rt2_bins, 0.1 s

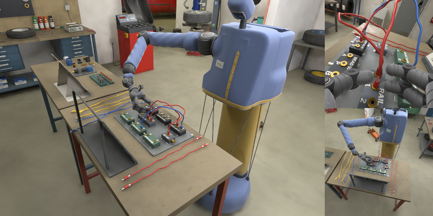R 599 -221 95, 1 91 -41, 97 9 23, 17, tips 0 -20 159, 15 21 161, -15 19 160. Base. Camera 1271 784 830, -53 -68 -51, -79 61 1

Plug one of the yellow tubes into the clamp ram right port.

0 127 127 133 128 128 128 229 128 128 128 128 128 128 128 128 129 128 128 128
